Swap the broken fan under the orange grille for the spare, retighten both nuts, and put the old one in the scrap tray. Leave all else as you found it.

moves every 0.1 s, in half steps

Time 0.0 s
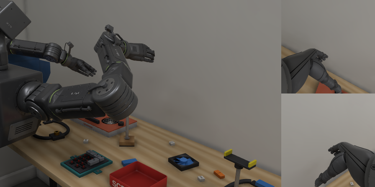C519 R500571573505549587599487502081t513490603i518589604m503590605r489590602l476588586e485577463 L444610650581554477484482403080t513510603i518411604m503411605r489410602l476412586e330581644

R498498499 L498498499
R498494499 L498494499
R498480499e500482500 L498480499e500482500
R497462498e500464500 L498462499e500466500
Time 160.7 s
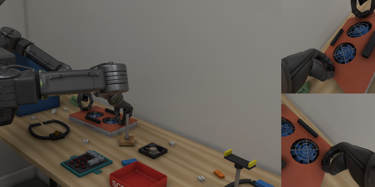C519 R483650597499600499571501570019t511524604i521555605m505555605r492534550l482533545e479578510 L437650635499600500410499457018t513476604i520445606m505445605r492467550l482467545e350572640

R498498499500606500500r500501498l500501498e463504576 L499498497501602498500
R496498499500600500500e455486581 L500496500501594498500e496506500
R496498499498594499500e444470588 L502496501501588498500i498509497r500499499l500499499e494548504
R496498499498582499500e445474580 L501496498499578497500
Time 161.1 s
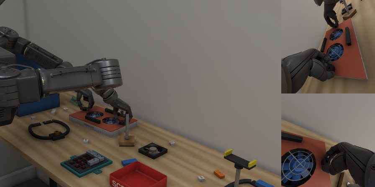C519 R483650597499600500598501518019t512523604i521554605m505554605r492535548l482534544e473577523 L437650635499600500401498512018t513476604i520445606m505445605r492467549l482467544e348574641

R498498499498556499500t504516495r500501499l500501499 L499496497499554497500
L500496496499528497500
Lr500499499l500499499
R498498495
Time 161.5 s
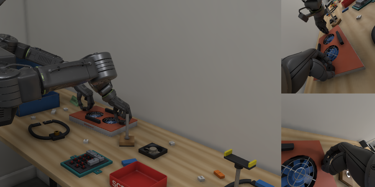C519 R484650598500600500600500495019t513523604i521555605m505554605r492535547l482535543e468575529 L437650636500600500406500535018t513476604i520445605m505445605r492466548l482466543e347580641

hold
Rt502514496m500493497r500501500
Rt502510497i498495499m500494498 Li499508498r499499500
hold
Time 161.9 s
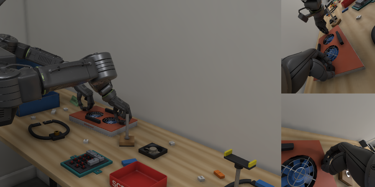C519 R483650598500600500600500494019t513524604i520555605m505554605r492536547l482535543e468575529 L437650636500600500406500535018t513477605i520445605m505446605r492465547l482465543e347580641

R500498496
hold
hold
R499498497500498500500t500509498m500495498 Lt500485496i499507498m500506498
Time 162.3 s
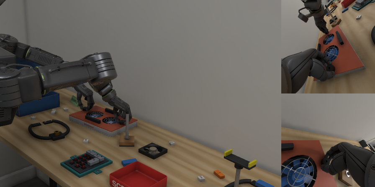C519 R483650597500600500600500494019t514524604i520556605m505554605r492536547l482535543e468575529 L437650636500600500406500535018t513476605i520445606m505446605r491464547l482465543e347580641

R501498498500492500500t500504499i500497499m500498499 L500496494500494500500t500493498i500503499m500503499
R501498498500472500500t500499500i500501500m500501500e509488488 L500496496502470501500t500501500i500499500m500499500e495494502
R501498498502446501500m500501500 L500498496502444501500
R501498498502422501500t500499500i500502500m500502500 L498498495500422500500t501501500i500498500m500498500
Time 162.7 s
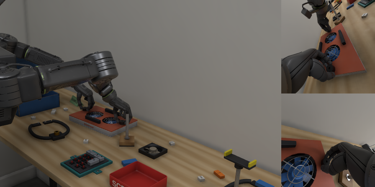C519 R484650598500600500600500508022t514522604i520557605m504555605r492536547l482535543e470573527 L437650635499600500402499522021t512478605i520444606m505444605r491464547l482465543e346578641

R500498496502406501500t500498500i500503500m500502500e544500433 L498498493500410500500t501502500i500497500m500498500e486516497
R499498497500394500500t500497500i500504500m500504500 L500498496500396500500t501504500i500496500m500496500
R499498497500382500500t499497500i500502500m500503500 L500498500501384498500t500504500i500495500m500496500r500500501l500501503
R501498498502378501500i500501500m500503500r500500502l500499501e532494431 L501496503503378497500i500497500m501497499r500502505
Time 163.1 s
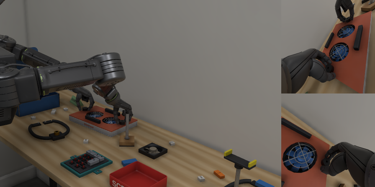C519 R484650598500600499584501555027t515520604i520560605m504558606r492536547l482535543e477572516 L437650635498600499403498474028t513481605i520441606m505440606r491464547l482465543e345582641

R500500496502380501500t499499500m501502500r500498505l501498504 L502496501503382497500t499501500m501499500r500501504l501502505e562514495
R500500494502388501500r500499503l500499503 L503496499503388499500l500501502
R503496499502396501500t499500500r500498505l501498503 L501498498502396501500m500501500r500500502l500500501e585484489
R504494501504404501500r500499504l500499504e516570470 L499500497500404500500l500500501e599462481
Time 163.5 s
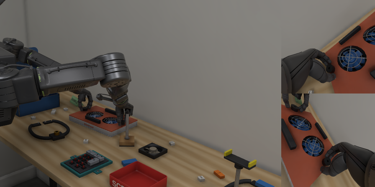C519 R483650597500600498529502596030t514518604i520560605m505561606r492535551l482534546e480571509 L438650635500600499441500419031t513483605i520439606m505438605r491465552l482467547e356584640

R504496501504404501500r500499504 L500500496499406502500r500500502
R501498496502394501500 L499500497501396503500e634394450
R500498496504392501500 L498494499501394503500r500500502l501500501e632396438
R497498497504422501500e481562529 L499492504504422501500l501500501
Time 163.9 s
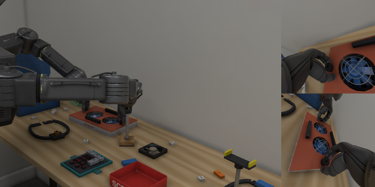C519 R484650598501600498472502596030t513518604i520560605m505561606r492534555l482532549e480587507 L438651634501600498494498400031t512483605i520439606m505439605r491466554l482467548e375569633

R494498498504458501500 L497492503l500500501e550466470
Ll500500501e519492488
Ll500500501
hold
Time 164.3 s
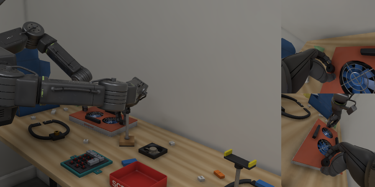C519 R484650598500600500447500585030t513518604i520560605m505561606r492534555l482532549e479591509 L437650635501600500520500402031t512483605i520439606m505439605r491466555l482467549e381565630

Rt500504500i500497500m500495500 Lt500495500i500505500m500504500
R499500497500502500500t500505500i500496500m500494500 L499500497499502502500t500494500i500506500m500505500e506496496
R496500499500504500500i500496500m500494500 Li500506500m500505500e509490493
R497498497500506500500t500504500i500496500m500494500 L498498499499504502500t500495500i500504500m500501500
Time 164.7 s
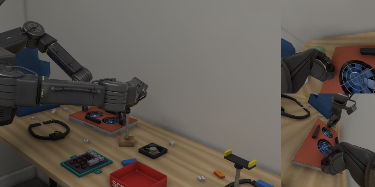C519 R484650598500600500448500586023t513522605i520557605m505557606r492534555l482532549e479591509 L438650635500600500520500402022t513478605i520443606m505442605r491466555l482467550e381564630

R499498497501506498500t500499500i500496500m500499499 L498498499500506500500t500496500i499501500m500499500e507484492
R499498497500508500500i500496500 L499498497500508500500t500498499i499503499m500502499e504490495
R499500497500514500500t500504499i500499499m500495498 L499498497500514500500t501492497i499506498m500505498r500500499l501500499e501494498
R499498497500530500500t501511498i499497499m500493498r500500498l501501499 L499498497500530500500t501486495i499509497m500508497r500500498l501500498
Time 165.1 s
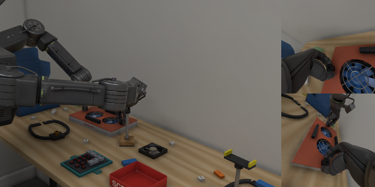C519 R484650598500600500452500588022t513521605i520555605m505556605r492534555l482532549e479590508 L437650635500600500515500401020t513476604i520444606m505443605r491466555l482467550e382562629

R499498497501552498500t501514496i499495498m500491497l501500498 L499498497500552500500t501485495i499510497
R499498497501574498500t501512497m500493498r500500497 L497498497500574500500r500500498l501500498
R499498497500590500500m499492498l500500498e507426494 L497498497500588500500r500500498l500500498e427514537
R497498497499598502500t501513496i499494498m499491497r500500498l500500498e502434505 L499498497500596500500t501486496r500500498e403542547
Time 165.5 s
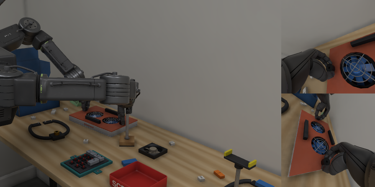C519 R484650598501600499488501599019t513523604i520555605m506555606r492534553l482533547e482583504 L437650635499600500478500402018t513475604i521445605m505444605r491466552l483467547e375561632

R495498496501602503500t501514496i499493498m499490496r500500498e497470507 L498498499499600497500r500500498l500500498e386562549
R496498499502606501500t501515496r500500498l501501498 L498498499499604497500e382570541
R498498499503616499500t502515496r500500498 L498496499499610497500r500500498l500499498e393556528
R500498500503622499500r500500498l500501498 L498496499501616498500e413538516
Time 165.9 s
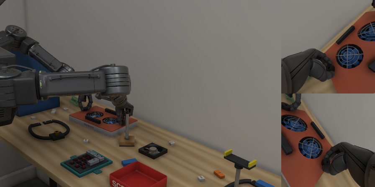C519 R483650597500600499539501592019t512523604i520554605m505555606r492534551l483533545e481579506 L437650635499600499432499426018t512476604i521445605m505444604r492466550l482467545e356571640

R498498499503620499500r500500498 L498498499501614498500
R498498499501612498500e466512575 L498498499499608497500r500499498l500499499
R499498497500604500500e460496579 L500496500499600497500e494492500
R499498497498596499500t504516495r499501499l500501499e451478584 L502496501499592497500e493522502
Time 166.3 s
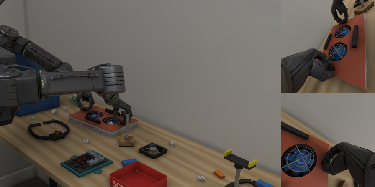C519 R484650598500600500591500541019t511523604i520554605m505555605r492534548l482534544e476580517 L437650635498600500400498491018t512476604i521445605m505444604r492465548l482465544e349570640

R497498497498592499500e445470584 L502496501501588498500e492562505
R496498499498574499500e449476575 L500496500499572497500
R496496499500548500500e466486545 L499496497499546497500e497548501
Rr500501499
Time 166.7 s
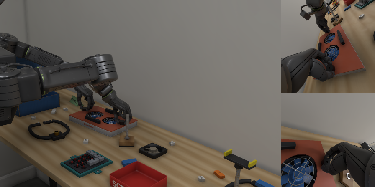C519 R484650598501600500600499497019t513523604i520554605m505555605r491534548l482535543e469575528 L437650636499600500406499533018t513476604i521445605m505444604r492465548l482465543e347579641

hold
hold
Rt501510497i499496499m500493497r500501499
R499498497t501505499i500498500m500496499r500501500 Lt501492498i499504499m500503499
R499498497499498502500t501500500i500499500m500499500r500499500e496496505 L500496496501498498500t500499500i500499500m500501500
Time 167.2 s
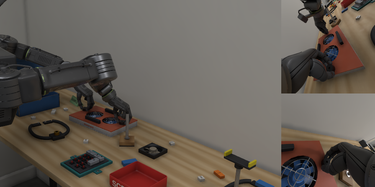C519 R484650598500600500600500494020t513523604i520555605m505555606r492536547l482535543e468575529 L437650635500600500407500536019t513477604i520445605m505444605r492465548l482465543e347580641

R499498497499482502500t500499500i500501500m500501500r500499500e503490497 L500496496501482498500t500501500m500499500
R499498497500458500500t500499500m500501500 L500498496502458501500t500501500i500498500m500498500e500478500
R500500496500432500500t500498500i500502500m500502500 L498500495501432503500t500501500i500498500m500497500e496480500
R500500496500412500500t500497500i500503500m500502500e541498441 L498500493499414502500t500502500i500497500m500497500
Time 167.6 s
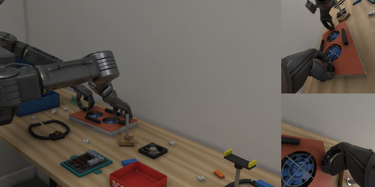C519 R484650598500600500598500520024t513521604i520557605m505557606r492535547l482535543e470573526 L437650635499600500401499511024t512479605i521443605m505441605r492465548l482465543e346577641

R500498496500400500500t500497500i500503500m500503499e548508422 L500498496500402500500t500503500i500497500m500497500
R500498496502388501500m500503500r500500501l500500501 L501496496501390498500
R500498496502380501500i500502500m500502500l500500502 L503496499501380496500
R500498496501378503500r500499505l500499502e528492438 L504496500503378497500
